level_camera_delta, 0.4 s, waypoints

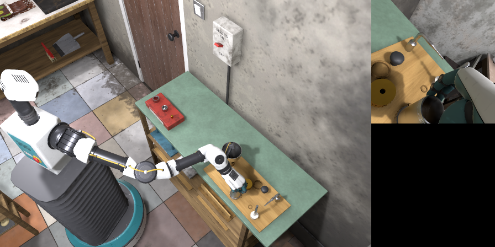R 142 1382 628, -1 100 0, 79 0 -61, 38, tips 15 20 124, 24 74 125, 6 73 125, -10 40 60, -21 40 54. Base. Camera 1496, -6 81 59, 100 7 0

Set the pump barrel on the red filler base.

R499454513499493500485t502522495i499489498m500490498r500501497l500501498 B500500500
